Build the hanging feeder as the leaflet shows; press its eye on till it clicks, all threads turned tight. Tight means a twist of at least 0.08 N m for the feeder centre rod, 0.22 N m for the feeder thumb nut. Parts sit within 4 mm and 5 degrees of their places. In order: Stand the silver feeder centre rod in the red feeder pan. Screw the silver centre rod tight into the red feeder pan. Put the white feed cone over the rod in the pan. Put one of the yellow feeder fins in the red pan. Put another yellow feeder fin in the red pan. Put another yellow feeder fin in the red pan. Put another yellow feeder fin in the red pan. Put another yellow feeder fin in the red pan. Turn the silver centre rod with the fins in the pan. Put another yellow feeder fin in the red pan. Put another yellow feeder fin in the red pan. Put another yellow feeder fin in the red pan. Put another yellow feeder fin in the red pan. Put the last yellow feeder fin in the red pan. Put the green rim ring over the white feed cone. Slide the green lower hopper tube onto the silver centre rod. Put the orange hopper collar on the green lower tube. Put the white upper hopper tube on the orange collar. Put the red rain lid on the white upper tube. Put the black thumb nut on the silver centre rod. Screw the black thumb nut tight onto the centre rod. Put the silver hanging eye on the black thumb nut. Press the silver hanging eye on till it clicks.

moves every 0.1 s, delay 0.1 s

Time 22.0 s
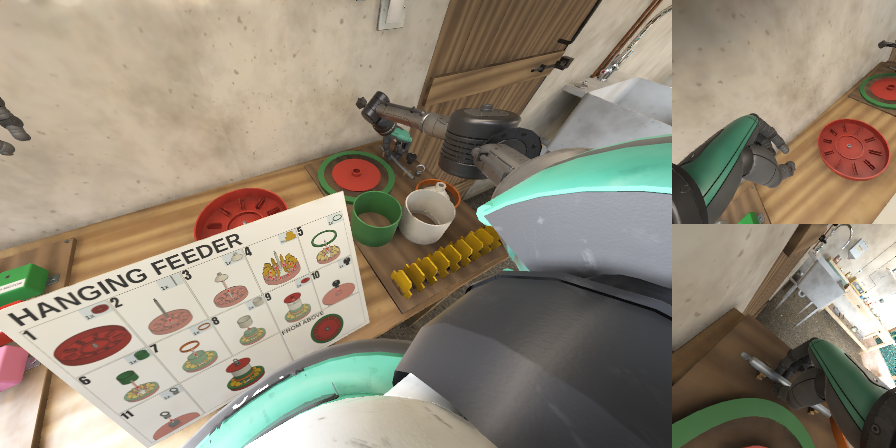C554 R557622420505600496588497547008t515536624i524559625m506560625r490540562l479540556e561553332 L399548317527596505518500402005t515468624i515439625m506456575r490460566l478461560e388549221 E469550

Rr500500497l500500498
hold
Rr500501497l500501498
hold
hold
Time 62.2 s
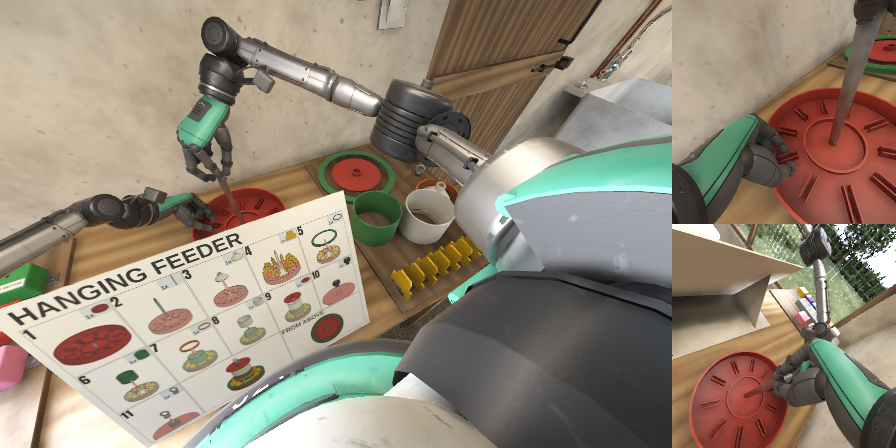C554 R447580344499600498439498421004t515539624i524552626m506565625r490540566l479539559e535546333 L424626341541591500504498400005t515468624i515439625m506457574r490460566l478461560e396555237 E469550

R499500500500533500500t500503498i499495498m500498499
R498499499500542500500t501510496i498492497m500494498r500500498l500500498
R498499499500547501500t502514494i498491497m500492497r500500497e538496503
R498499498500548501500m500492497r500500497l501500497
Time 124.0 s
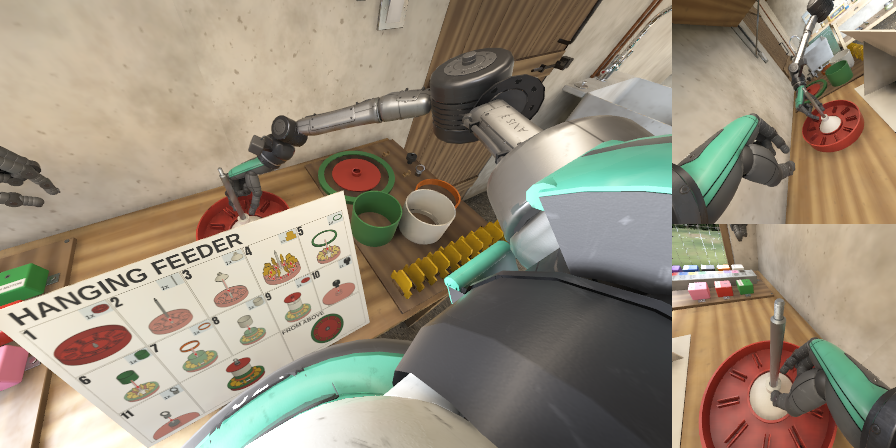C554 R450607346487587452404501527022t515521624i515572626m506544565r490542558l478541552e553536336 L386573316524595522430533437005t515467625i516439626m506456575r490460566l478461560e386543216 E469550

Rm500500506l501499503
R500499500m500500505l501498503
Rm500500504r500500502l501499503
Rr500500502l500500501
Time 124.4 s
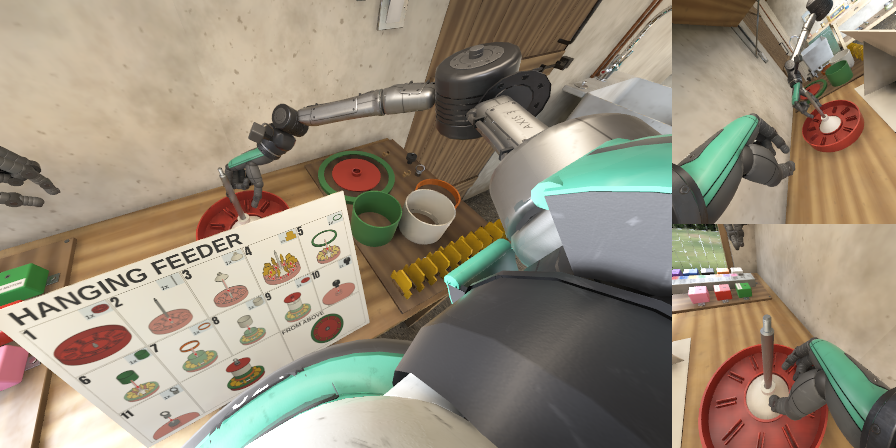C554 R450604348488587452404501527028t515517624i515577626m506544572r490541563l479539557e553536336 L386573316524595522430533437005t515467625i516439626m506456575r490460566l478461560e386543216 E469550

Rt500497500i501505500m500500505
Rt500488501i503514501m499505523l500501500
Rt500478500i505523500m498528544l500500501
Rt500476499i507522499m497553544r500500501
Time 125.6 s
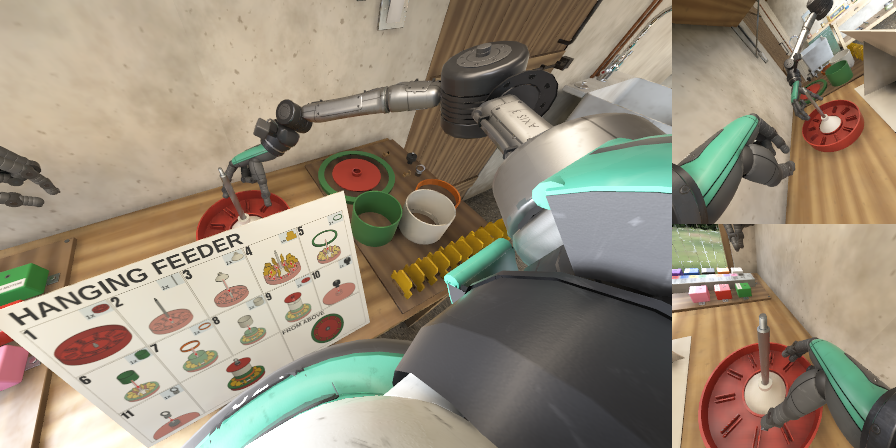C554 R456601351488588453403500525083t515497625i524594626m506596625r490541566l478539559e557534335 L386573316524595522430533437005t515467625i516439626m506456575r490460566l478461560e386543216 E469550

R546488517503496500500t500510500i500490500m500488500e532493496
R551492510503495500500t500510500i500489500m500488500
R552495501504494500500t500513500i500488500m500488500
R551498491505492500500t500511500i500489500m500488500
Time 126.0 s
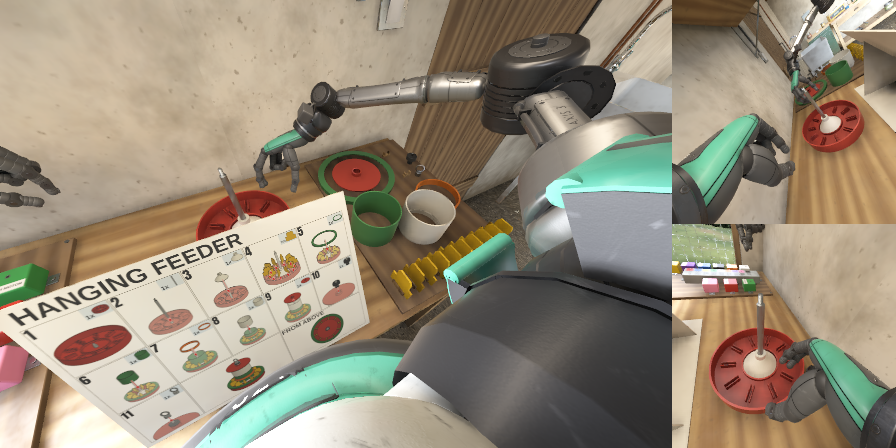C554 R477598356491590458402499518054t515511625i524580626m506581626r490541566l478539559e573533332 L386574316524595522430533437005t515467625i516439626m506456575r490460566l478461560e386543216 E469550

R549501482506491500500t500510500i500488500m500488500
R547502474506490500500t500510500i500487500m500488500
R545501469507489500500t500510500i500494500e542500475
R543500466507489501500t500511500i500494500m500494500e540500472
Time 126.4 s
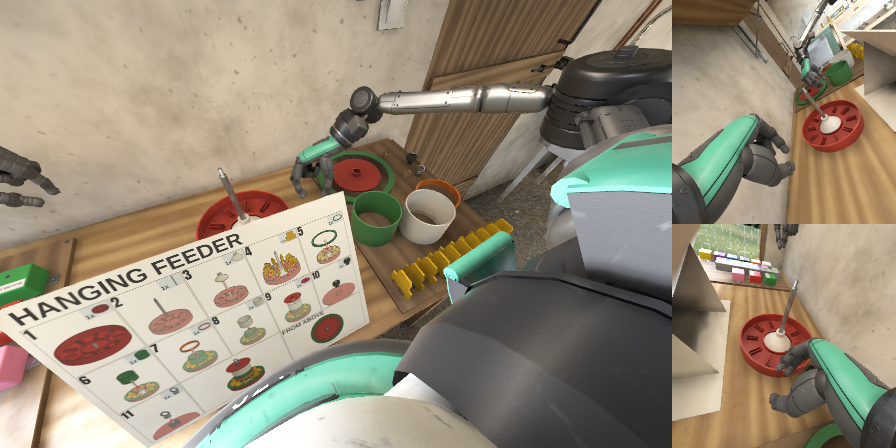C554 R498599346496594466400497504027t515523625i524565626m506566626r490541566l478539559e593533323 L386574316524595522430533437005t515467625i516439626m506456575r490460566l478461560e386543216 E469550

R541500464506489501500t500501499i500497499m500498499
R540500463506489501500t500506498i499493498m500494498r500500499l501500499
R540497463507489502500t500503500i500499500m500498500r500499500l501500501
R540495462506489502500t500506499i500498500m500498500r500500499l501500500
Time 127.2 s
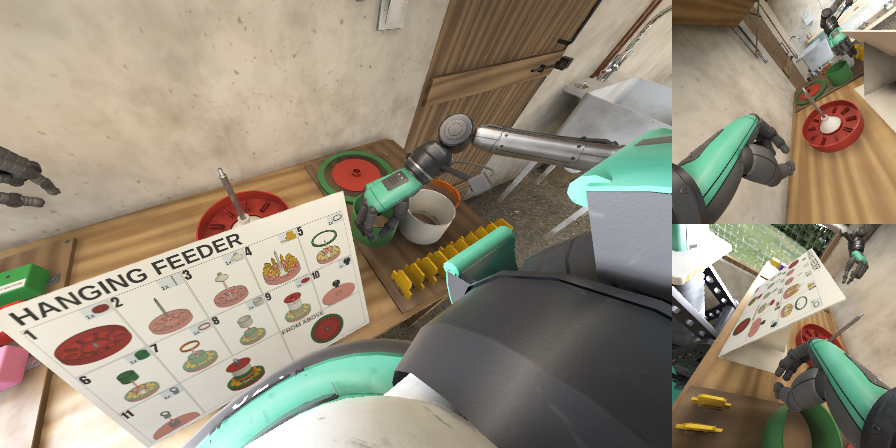C554 R533597315495599486405491470013t515533624i523561625m506561625r490540566l479539559e622540281 L386574316524595522430533437005t515467625i516439626m506456575r490460566l478461560e386543216 E469550

R536506464506487504500
R527515473505489503500
R517521484504491503500
R509520492502494502500
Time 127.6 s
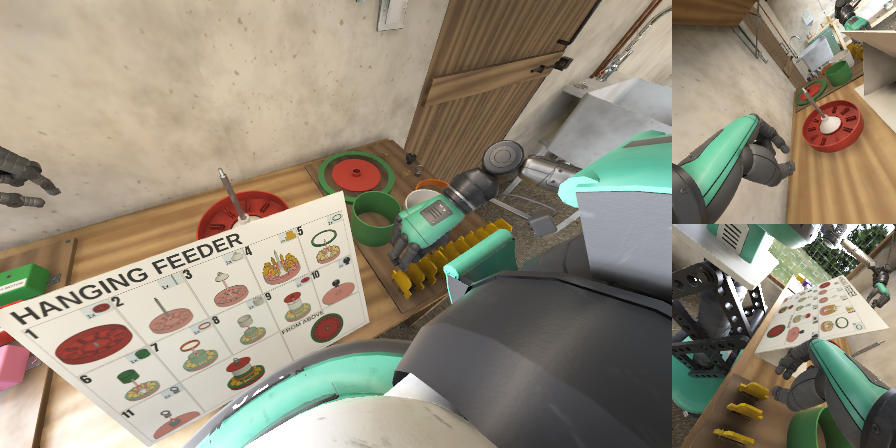C554 R545603303491599494412489455016t515531625i524562625m506562625r490540566l479539560e625541262 L386574316524594522430533437005t515467625i516439626m506456575r490460566l478461560e386543216 E469550

R504514497501497500500
R501507500
R500502500
R500500500500500500500
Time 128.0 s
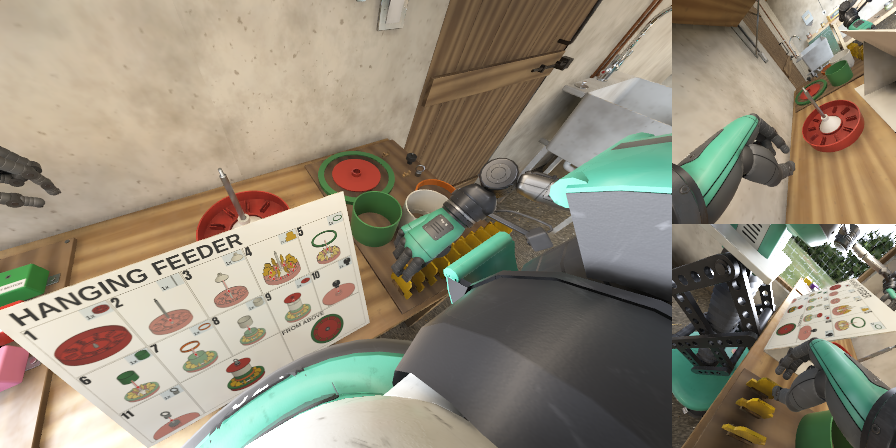C554 R546607302491599494413489452016t515531625i524562625m506562625r490540567l479539560e625540262 L386574316524595522430533437005t515467625i516439626m506456575r490460566l478461560e386543216 E469550

hold
hold
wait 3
R499505499e500504501
R498512499499500501500
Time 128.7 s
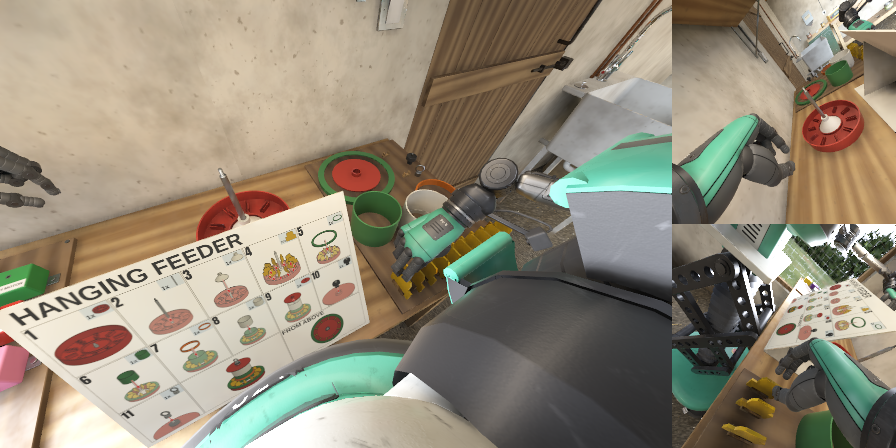C554 R545607302490599494413489452016t515531625i524562625m506562625r490540567l479539560e625541262 L386574316524595522430533437005t515467625i516439626m506456575r490460566l478461560e386543216 E469550

R499514499
R500512499
R501507499
hold
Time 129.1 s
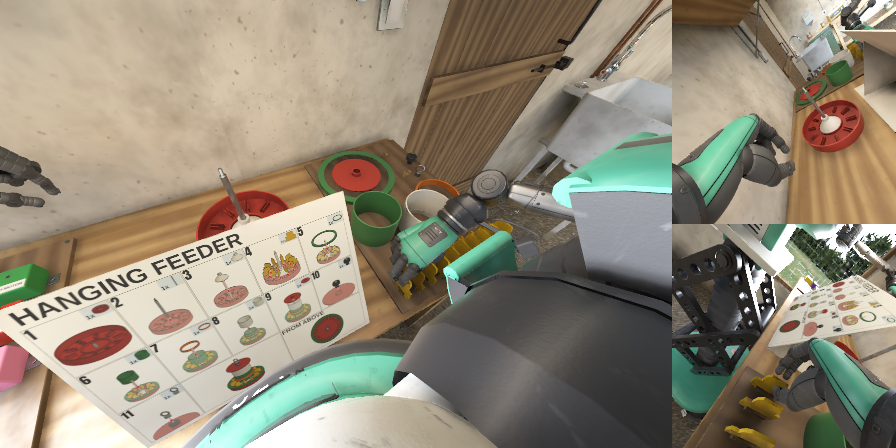C554 R545612302490599493413488452016t515531625i524562625m506562625r490540567l479539560e625541264 L386574316524595522430533437005t515467625i516439626m506456575r490460566l478461560e386543216 E469550

R500500500
hold
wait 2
R500500500t500506500i500496500m500495500
hold
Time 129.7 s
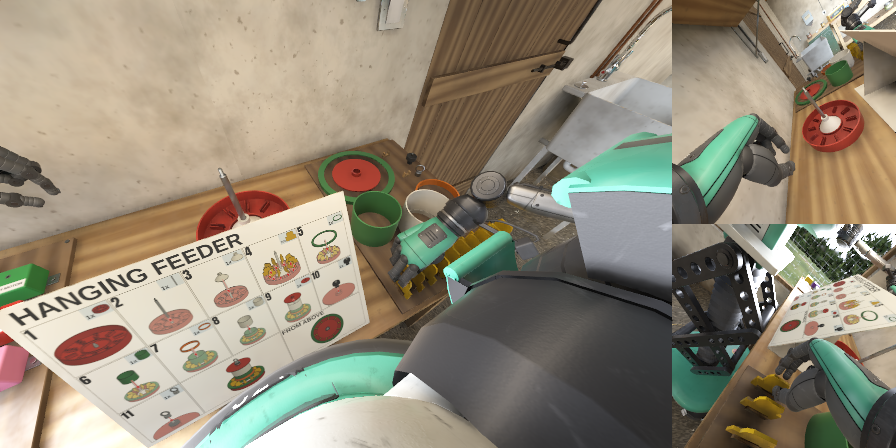C554 R545613302490599494413488452014t515532625i524561625m506561626r490540567l479539560e625541264 L386574316524595522430533437005t515467625i516439626m506456575r490460566l478461560e386543216 E469550

R500501500t500506500i500496500m500495500
R500502500t500506500i500496500m500494500
Rt500505500i500496500m500495500
R500501500t500505499i500495500m500494499
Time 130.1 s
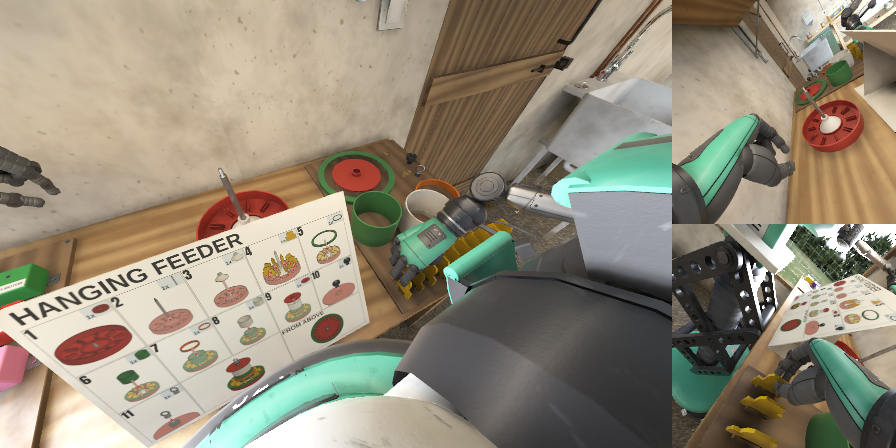C554 R545613302490599494413488452002t515539625i524556625m506555626r490540567l479539560e625541265 L386574316524595522430533437005t515467625i516439626m506456575r490460566l478461560e386543216 E469550

R500501500t500500499m500500499
R500500500t501511497i499497499m499495498r500500499l500500499
R500490500t502519493i498495497m499492496r500500497l500500497
R499477502t503525490i498492496m499489495
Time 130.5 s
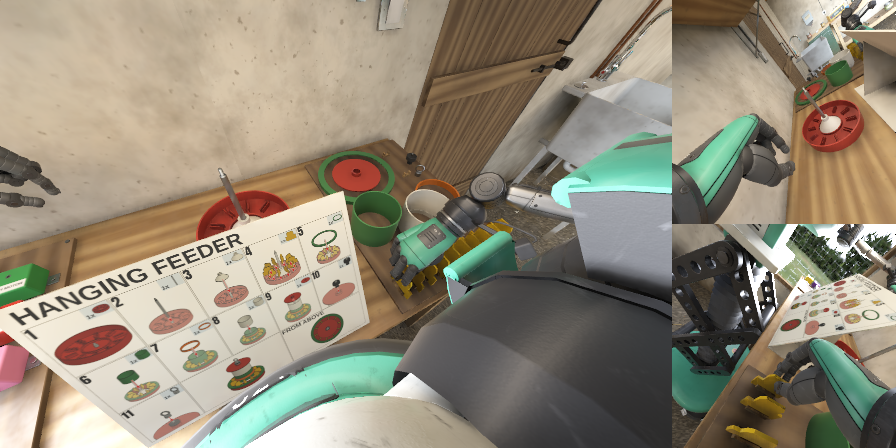C554 R545612302490599494413488452000t515540625i524555626m506554626r490540565l479539558e625541264 L386574316524595522430533437005t515467625i516439626m506456575r490460566l478461560e386543216 E469550

R493465510500502500500i498490496m499489494r500500497l501500497e500503500
R486459519500503500500t502522491i498489496m499488494r500500497l501501498e500506512
R479462528500504500500l501501498
R474469535500505500500r500500497l500500498
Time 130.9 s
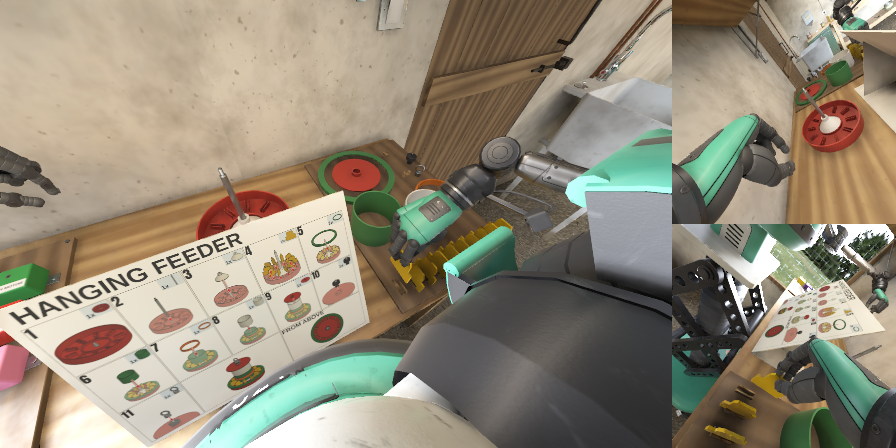C554 R540596310489599494411488456000t515541624i524555625m505554626r491540562l479540555e624542270 L386573316524595522430533437005t515467625i516439626m506456575r490460566l478461560e386543216 E469550

R470477539500505500500
R467484540500504500500r499500497l500500498
R464491540501504500500
R462496539501503501500
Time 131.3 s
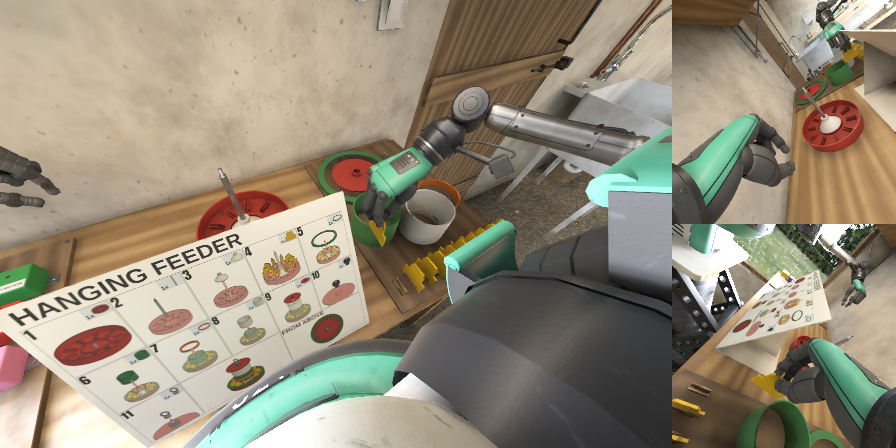C554 R526588327490599495408489461000t515541625i524555625m505554626r490540559l479540553e618538293 L386574316524595522430533437005t515467625i516439626m506456575r490460566l478461560e386543216 E469550

R460501537501502501500m500489494r500501498l500501498
R458505536501502500500
R456508533501502500500
R455509529501502501500r500502499l500501499e462489539
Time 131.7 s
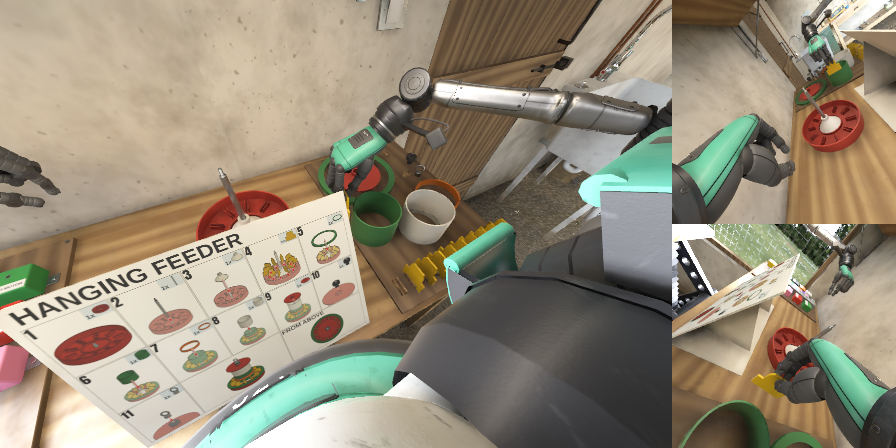C554 R507589342490599495407489464000t515541625i524555625m506554626r490541557l478541551e604533314 L386574316524595522430533437005t515467625i516439626m506456575r490460566l478461560e386543216 E469550

R453510525e458490535
R452510523501502500500e456493531
R450510519501502500500e453497528
R449510516501502501500e453498523
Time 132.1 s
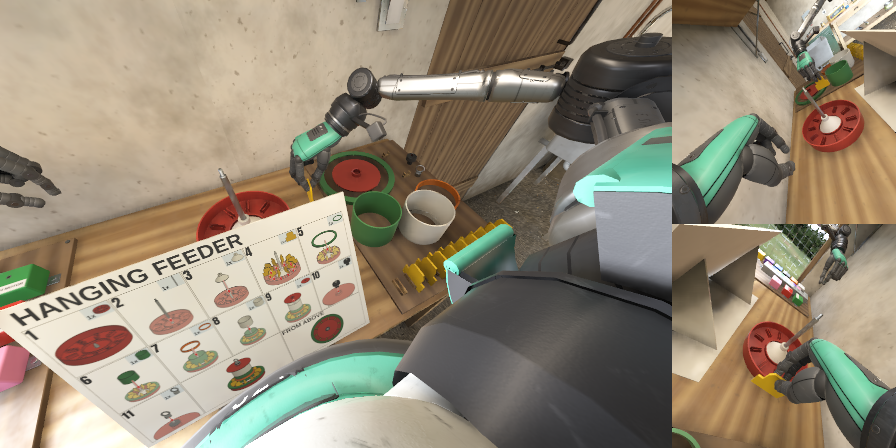C554 R486593352490599495407489466000t515541625i524555625m506554626r490542556l478542550e584529328 L386574316524595522430533437005t515467625i516439626m506456575r490460566l478461560e386543216 E469550

R449511515501502500500
R448509514501502500500
R448511511501502501500
R448511510501503501500
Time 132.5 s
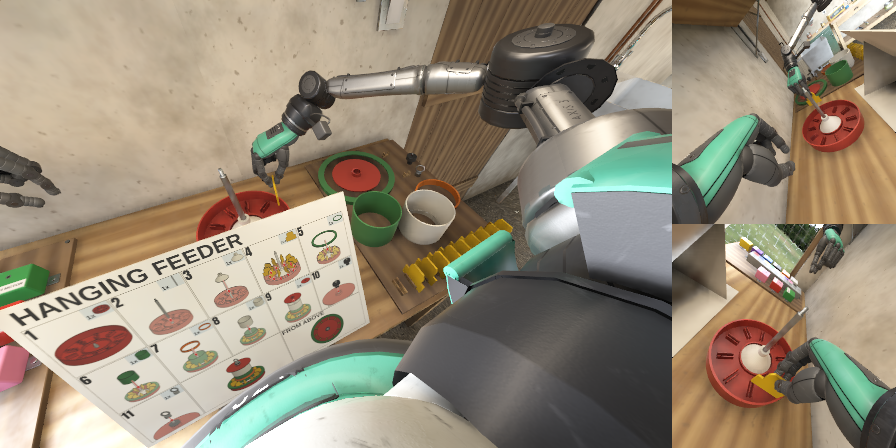C554 R463597358490599496406489469000t515541625i524555625m506554626r490542556l478542550e562532335 L386574316524595522430533437005t515467625i516439626m506456575r490460566l478461560e386543216 E469550

R453513508
R459514507501502500500e456509500
R471514505
R484513502
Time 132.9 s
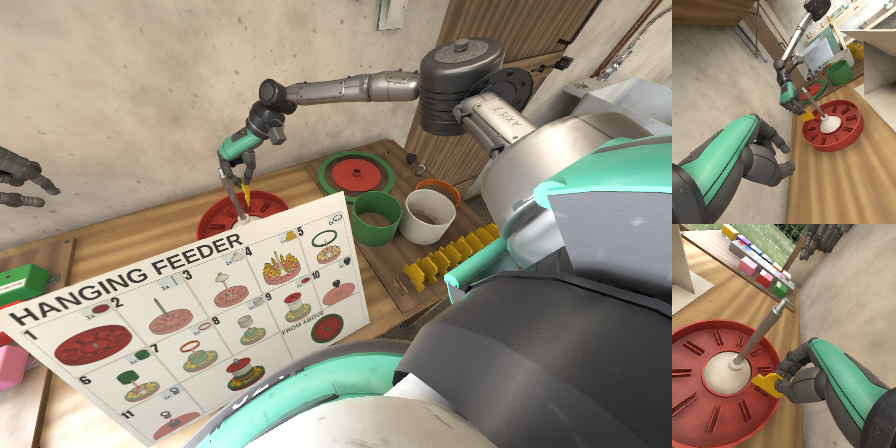C554 R445602361490599496405489471000t515541625i524555625m506554626r490542556l478542550e543536335 L386574316524595522430533437005t515467625i516439626m506456575r490460566l478461560e386543216 E469550

R494508501
hold
hold
R501501500
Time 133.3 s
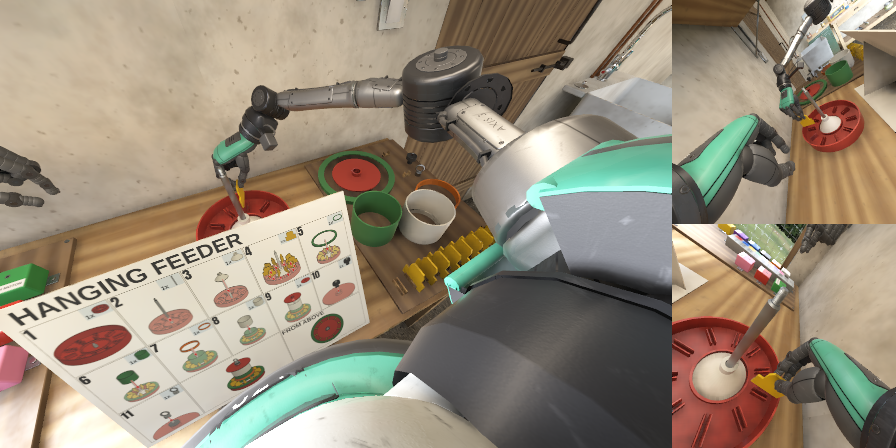C554 R443604361489599497405489471000t515541625i524555625m506554626r490542556l478542550e541537335 L386573316524595522430533437005t515467625i516439626m506456575r490460566l478461560e386543216 E469550

hold
hold
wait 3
R500504501501499500500
R500509502502498500500t501521491i497489495r499501500
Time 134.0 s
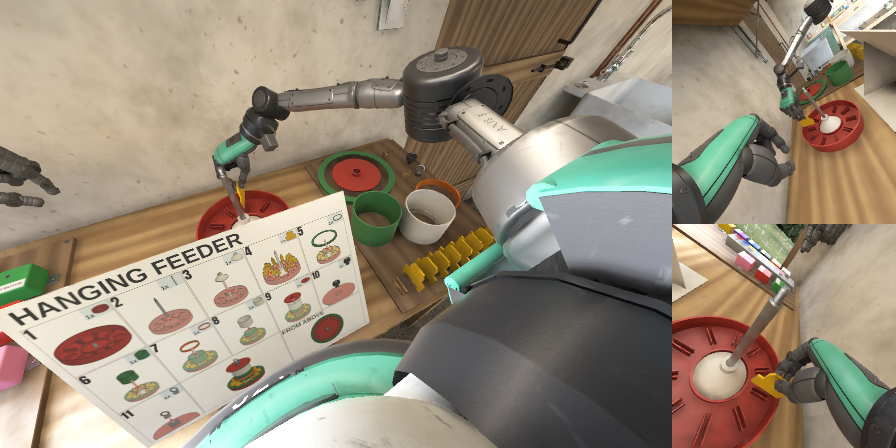C554 R443604361489599497405489471000t515541625i524555625m506554626r490542556l478542550e541538335 L386573316524595522430533437005t515467625i516439626m506456575r490460566l478461560e386543216 E469550

R500512502502498500500
R500514502
R500515500
R500513499
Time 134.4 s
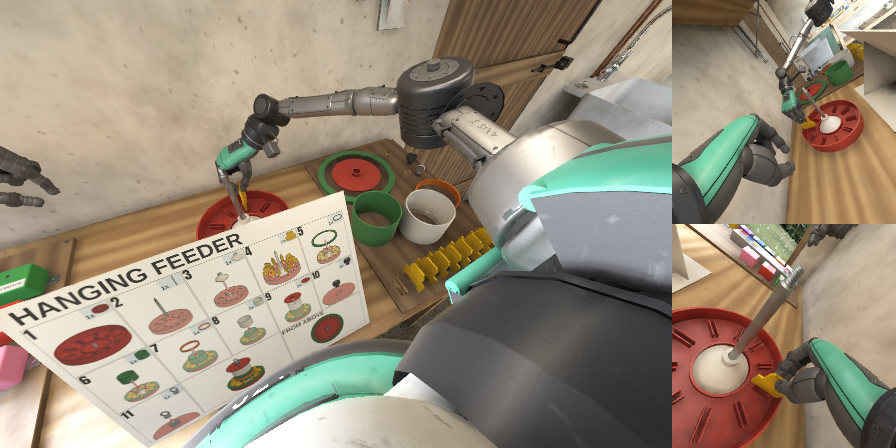C554 R443610362490599499406490469000t515541624i523555625m506554626r489543556l478542550e539541334 L386573316524595522430533437005t515467625i516439626m506456575r490460566l478461560e386543216 E469550

R501507499
R500502499
hold
hold
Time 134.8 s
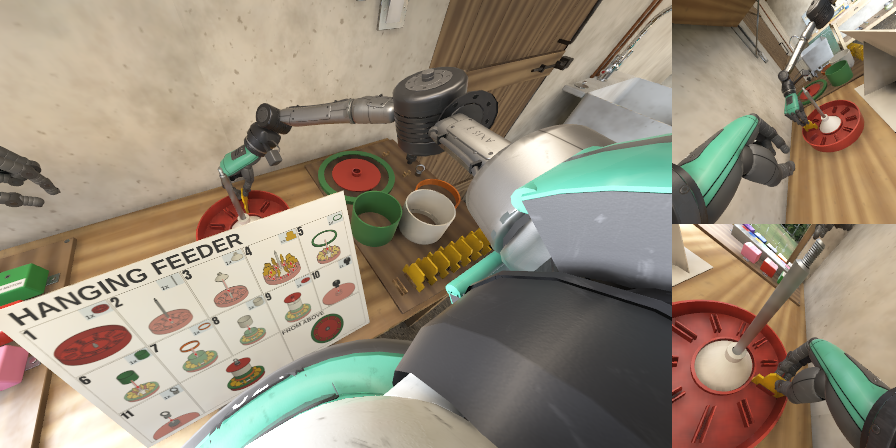C554 R443613362490599499406490469000t515541624i523555625m506554626r489543556l478542550e539543334 L386573316524595522430533437005t515467625i516439626m506456575r490460566l478461560e386543216 E469550

R501499500t501516494i499492497m500492496
R501498500t500506498i500497499m500497499
R500498500t500499500i500501500m500501500
R500498500t500499500i499501500
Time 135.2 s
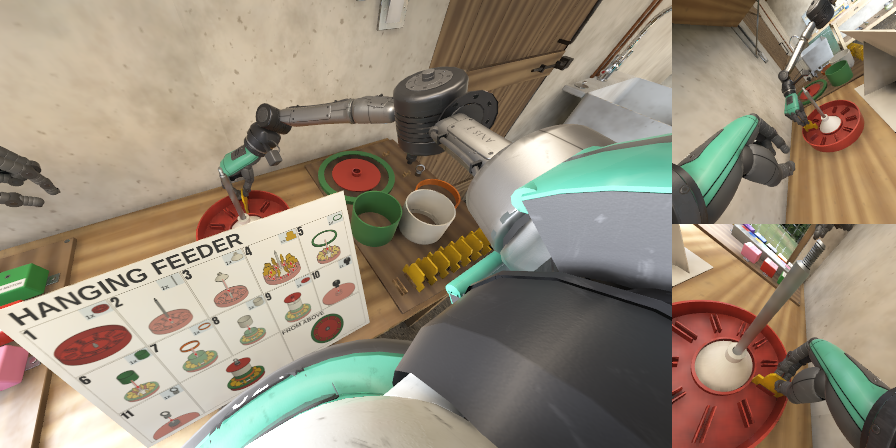C554 R443612362490599499406490469000t515540625i524555625m507555626r489543556l478542550e539542334 L386573316524595522430533437005t515467625i516439626m506456575r490460566l478461560e386543216 E469550

R500498500t500499500i499502500m499502500
R501496500t500498500i500502500m500502500
R502486499t500494500i500506500m500505500r500499501l500499501e504490502
R506477497t500493499i500507500m500506499r500500503l501497503e511482503
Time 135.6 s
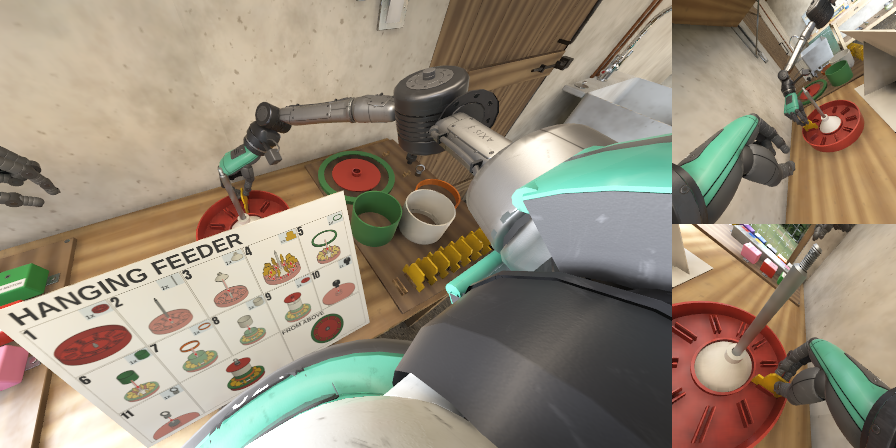C554 R444611362490599499406490469005t515538625i523558625m506557626r489543556l478542550e540540334 L386573316524595522430533437005t515467625i516439626m506456575r490460566l478461560e386543216 E469550

R523479490i500504500r500499504l500499504e530481504
R541485483500499500500t500497500r501497505l501498504e548483503
R550490480i501499500r500498506l501499505e555487499
R552493478499499500500r500499505e555490494
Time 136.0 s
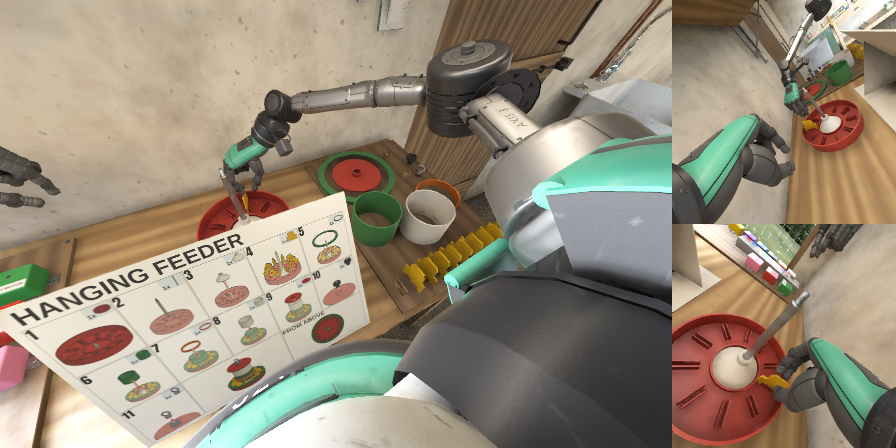C554 R456603357489599500406490468016t515531624i523563625m506563625r490540561l478539555e559533335 L386574316524594522430533437005t515467625i516439626m506456575r490460566l478461560e386543216 E469550

R552493478499499500500l500501503e554490489
R551494478499498500500r500500502l500500502
R551494478
R552495478
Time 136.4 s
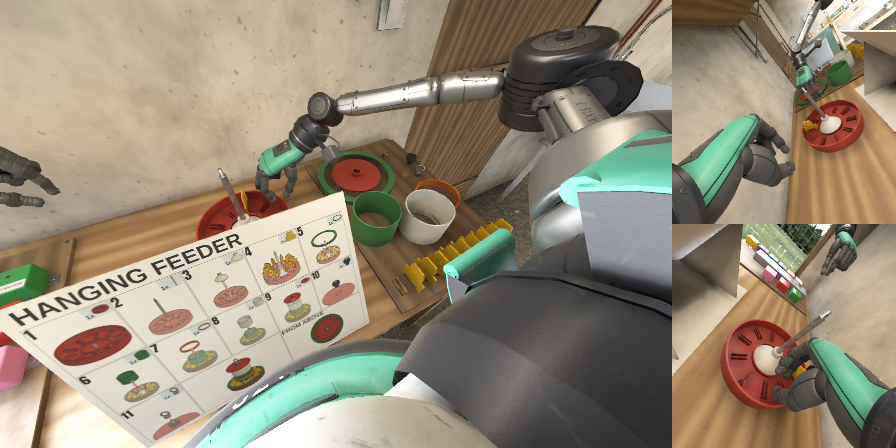C554 R478600347488599499406489467016t515531625i524562625m506563625r490540566l479539559e582531329 L386574316524594522430533437005t515467625i516439626m506456575r490460566l478461560e386543216 E469550

R553495478499499499500
R553496478499498499500
R552496478
R551496478499498499500
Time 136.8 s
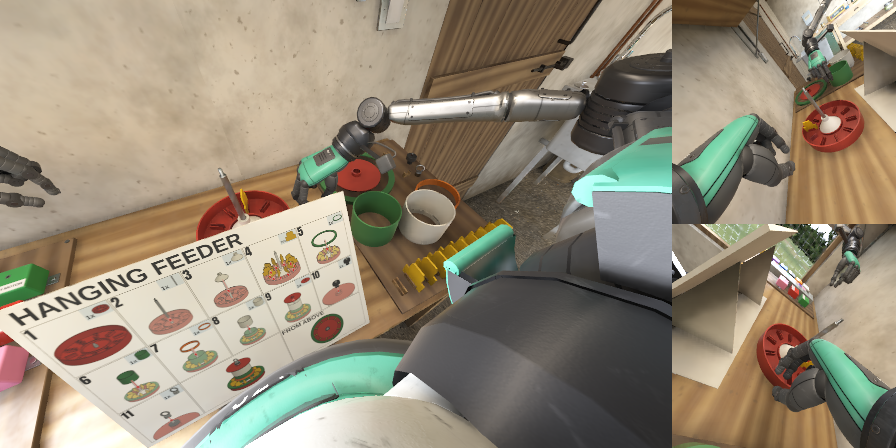C554 R501598338488599498407488465016t515531625i524562625m506563625r490540566l479539559e603534314 L386574316524594522430533437005t515467625i516439626m506456575r490460566l478461560e386543216 E469550

R551498476499497499500
R550501473499496499500e531513451
R548505471499495499500e528515448
R547507470499495499500e522513447
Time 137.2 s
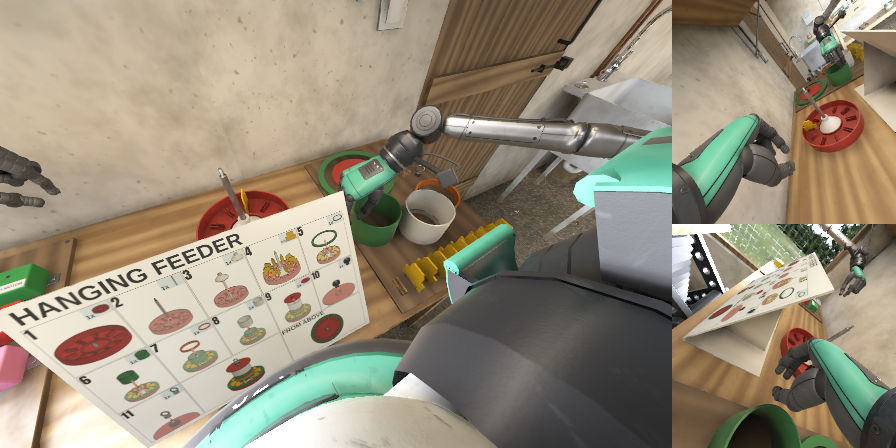C554 R522598327488599497408488462016t515531625i524562625m506563625r490540566l479539559e618539293 L386574316524594522430533437005t515467625i516439626m506456575r490460566l478461560e386543216 E469550

R547509469499495499500e517510445
R547510469499495498500e513506444
R544510472499496498500e508503448
R540511475498496499500e504499456
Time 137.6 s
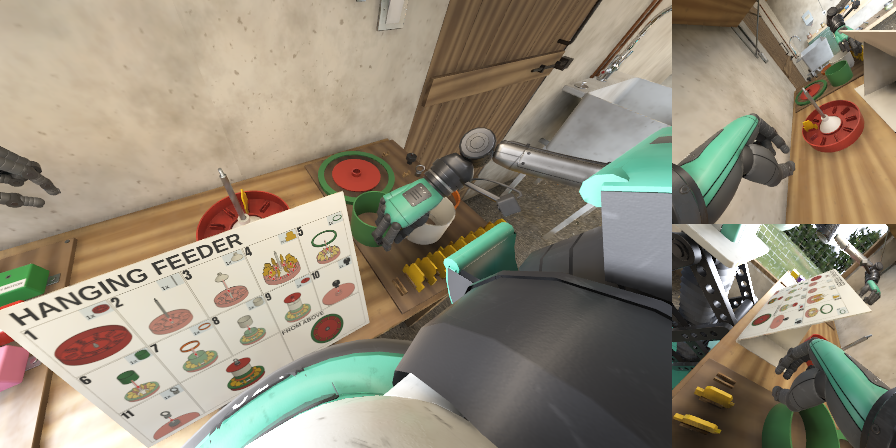C554 R542602314489599496411488456016t515531625i524562625m506563625r490540566l479539559e624543268 L386574316524595522430533437005t515467625i516439626m506456575r490460566l478461560e386543216 E469550

R530511481e501498469
R519510488499498499500e500498482
R510507495
R504502499
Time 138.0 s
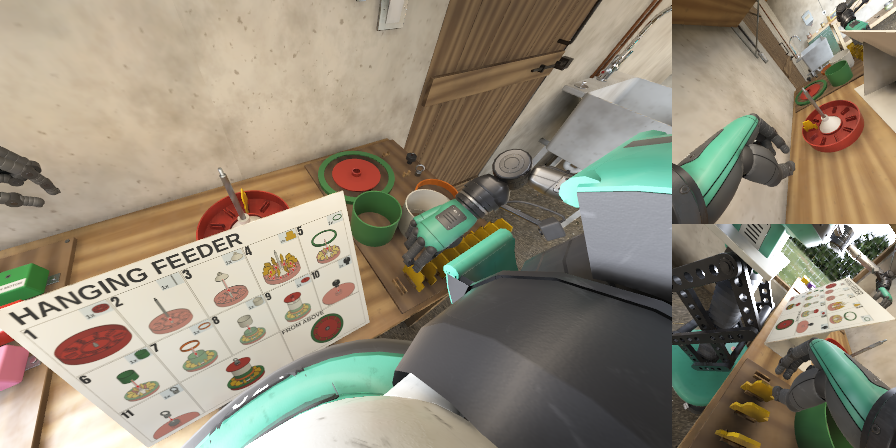C554 R553606306489599495413488453016t515531625i524562625m506563625r490540566l479539559e624542259 L386573316524595522430533437005t515467625i516439626m506456575r490460566l478461560e386543216 E469550

hold
hold
hold
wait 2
R500506500
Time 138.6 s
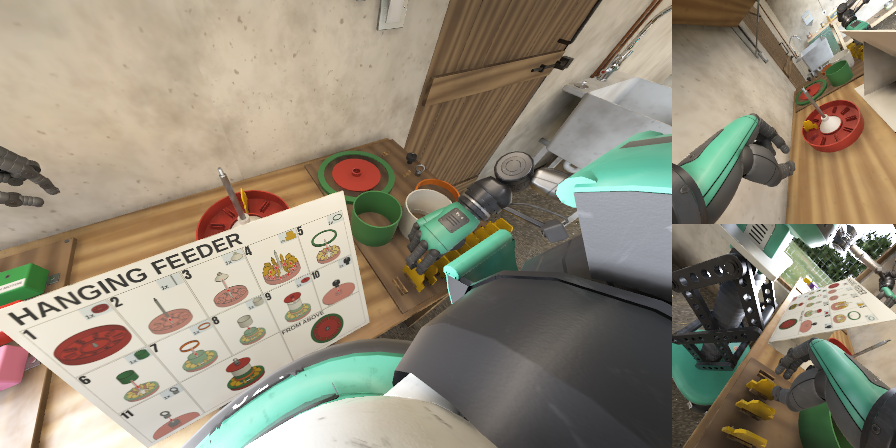C554 R553606306490599494413488452016t515531625i524562625m506563625r490540566l479539559e625542259 L386573316524595522430533437005t515467625i516439626m506456575r490460566l478461560e386543216 E469550

R500512500500499500500
R500514499
R500512499
R501507499
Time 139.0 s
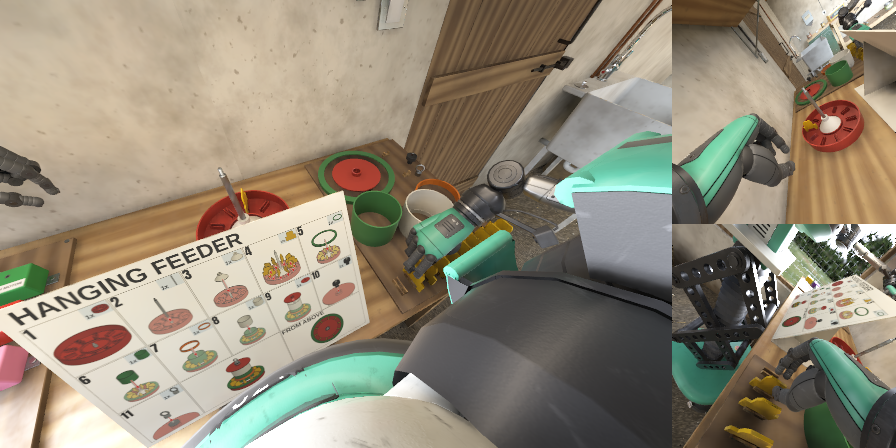C554 R553612306490599494413488452016t515531625i524562625m506563625r490540566l479539559e625541261 L386573316524595522430533437005t515467625i516439626m506456575r490460566l478461560e386543216 E469550

R500502500
R500500500
hold
Rt500504500i500497500m500498500
R500500500t500506500i500495500m500495500
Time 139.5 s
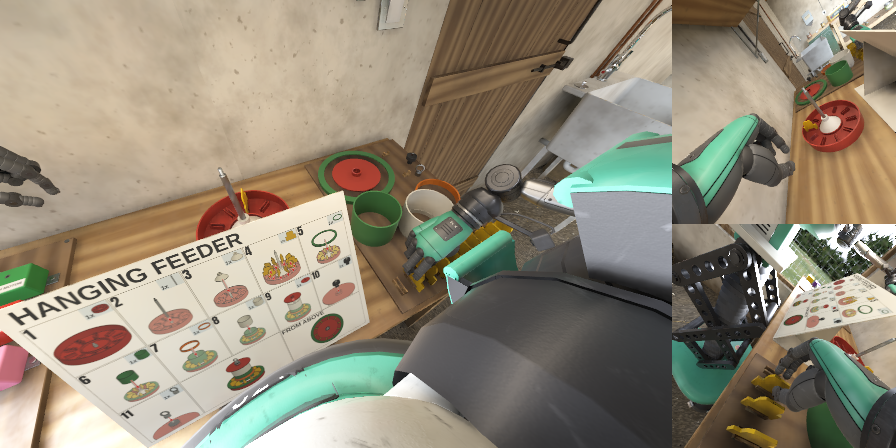C554 R553612306490599494413488452015t515532625i524562625m506562625r490540566l479539559e625541261 L386573316524595522430533437005t515467625i516439626m506456575r490460566l478461560e386543216 E469550

R500501500t500506500i500495500
Rt500506500i500495500m500495500
R500501500t500505500i500495500m500495500
R500501500t500506500i500495500m500495500
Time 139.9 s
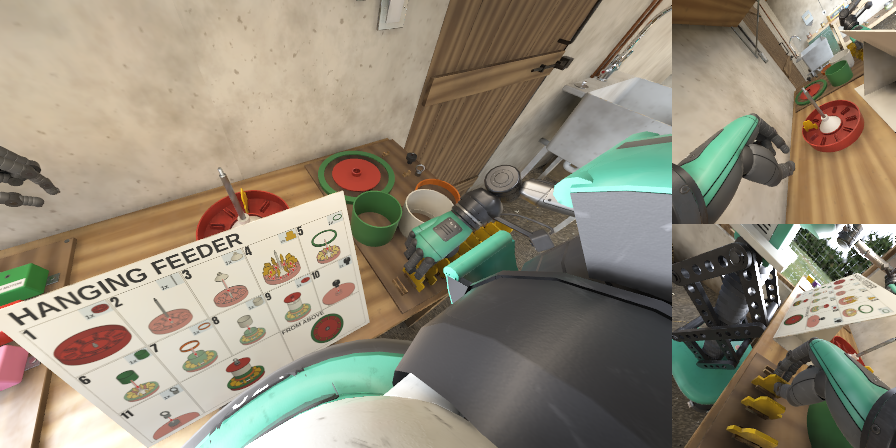C554 R553613306490599494413488452002t515539625i524556626m506556625r490540566l479539559e625541261 L386573316524595522430533437005t515467625i516439626m506456575r490460566l478461560e386543216 E469550

R500502500t500502500i499499500m500495500
Rt501510496i498496498m500497498r500500499
R500500501t502518493i498492497m500494496r500500497l501501498
R500490501500501500500t503524489i498489495m499491494
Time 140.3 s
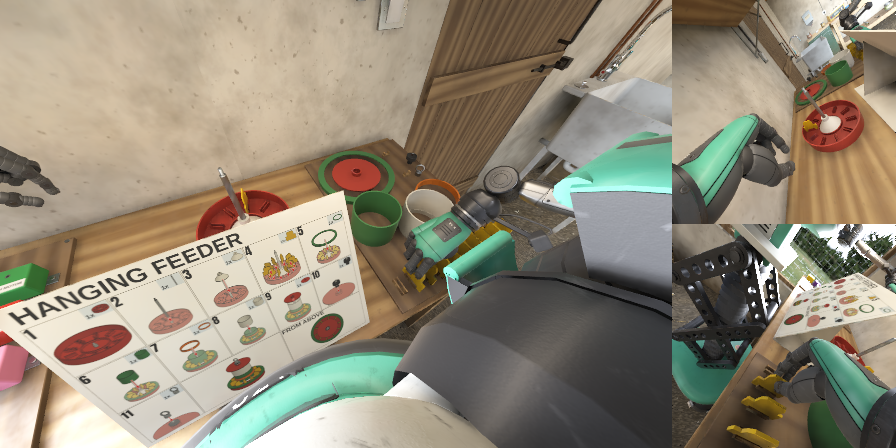C554 R553613306490599494413488452000t515540625i524555626m506555625r490540565l479539559e625541262 L386573316524595522430533437005t515467625i516439626m506456575r490460566l478461560e386543216 E469550

R500476501t503522491r500500497l501500497
R497463503500503500500m499490495r500500497l501500497e500503489
R492454507500505500500
R484455514500507500500t503522491r500500497l500500498
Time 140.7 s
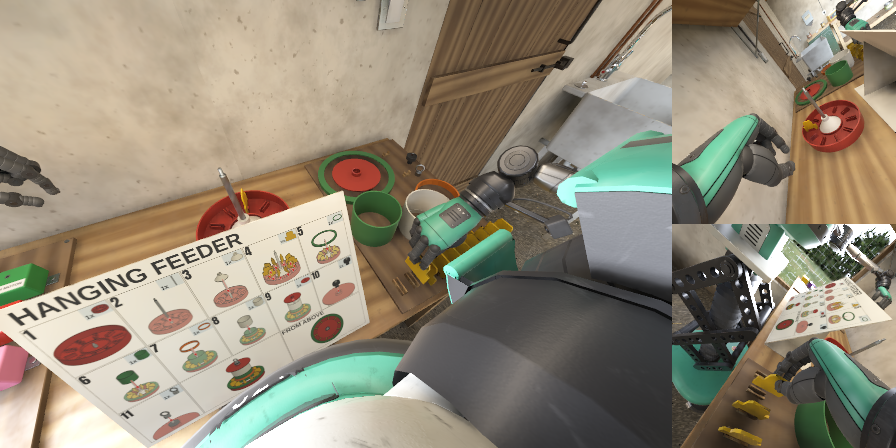C554 R552599308489599495411488456000t515541624i524554625m506555625r490540561l479539555e624542258 L386573316524595522430533437005t515467625i516439626m506456575r490460566l478461560e386543216 E469550

R476463522500507500500l500500498
R468476529500507500500r500501497l500500498
R462487533500507501500
R458495533500507501500r500501498l500501498e490496554
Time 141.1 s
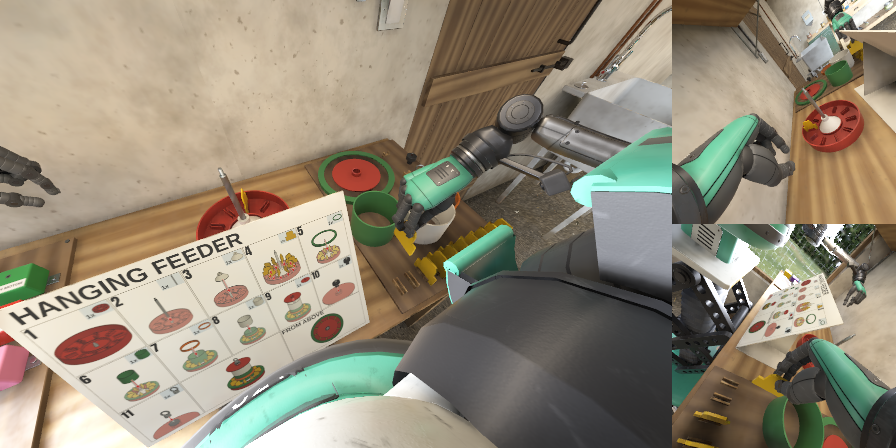C554 R539587319489599496407489465000t515541624i524554625m506555625r490541558l479539553e624540274 L386573316524595522430533437005t515467625i516439626m506456575r490460566l478461560e386543216 E469550

R457500532500507500500
R456501530500507500500
R455501528501507501500r500501499l500501499
R454501527501507501500
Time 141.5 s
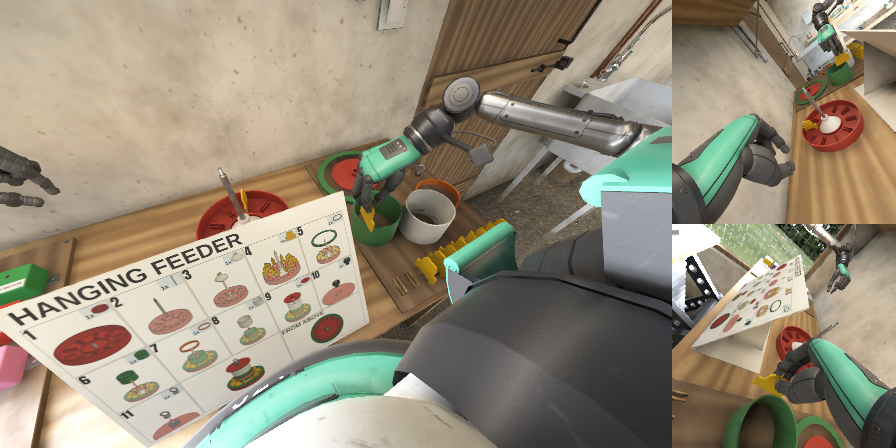C554 R520587333490599496404489475000t515541624i524554625m506555625r490541557l478541552e616537297 L386573316524595522430533437005t515467625i516439626m506456575r490460566l478461560e386543216 E469550

R453501525501508501500
R452502524501509501500r499501499l500501500
R452503523501509500500
R451505522501510500500e464491535
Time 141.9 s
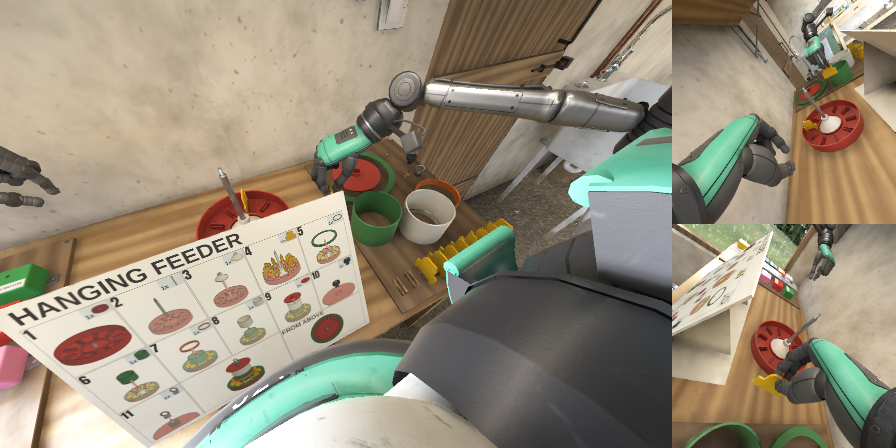C554 R499588343490599498401490487000t515541624i524554625m506555625r490542556l478542551e602533315 L386573316524595522430533437005t515467625i516439626m506456575r490460566l478461560e386543216 E469550

R451508521501512501500e462490531
R452511520501513501500e461492527
R453514519501514501500e460493524
R453517518501515501500
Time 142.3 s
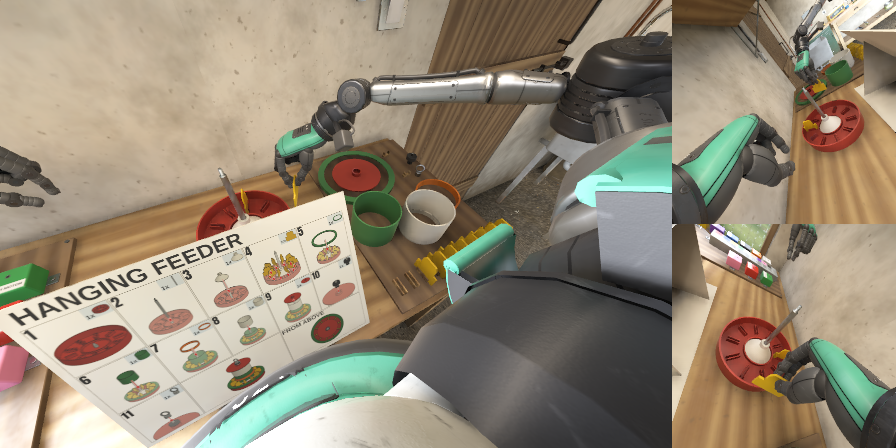C554 R478592352490599500401490506000t515541624i524554625m506555625r490542556l478542551e585529328 L386573316524595522430533437005t515467625i516439626m506456575r490460566l478461560e386543216 E469550

R454519517501516500500
R459520515501515500500
R465520513501514501500
R475518509501511501500
